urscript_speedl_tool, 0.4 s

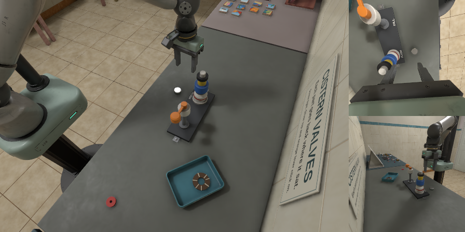R 21 474 537, 1 100 0, -81 0 58, 57. Camera 646, -4 83 55, 100 4 0

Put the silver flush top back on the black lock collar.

speedl(in_tool([0.008, 0.068, 0.204, 0.00, -0.01, -0.58]), a=5)
rq_move(122)
